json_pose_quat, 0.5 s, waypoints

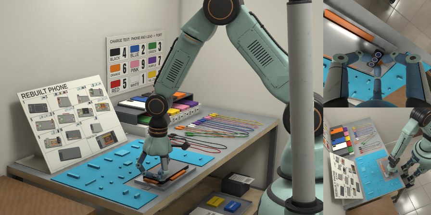R 404 102 23, 3 -1 -100, -1 100 -1, 25, tips 0 -22 133, 17 11 132, -16 11 132. Base. Camera -320 1192 614, 53 -81 -26, -84 -55 1
{"arm": {"position": [0.404, 0.102, 0.023], "rotation": [0.015, -0.003, 1.000, -0.006], "gripper": 0.025, "thumb": [0.000, -0.022, 0.133], "index": [0.017, 0.011, 0.132], "middle": [-0.016, 0.011, 0.132]}, "base": [0.000, 0.000, 0.000]}

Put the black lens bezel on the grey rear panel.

{"arm": {"position": [0.403, 0.102, 0.023], "gripper": 0.033, "thumb": [0.000, -0.027, 0.133], "index": [0.021, 0.013, 0.132], "middle": [-0.020, 0.013, 0.132]}}
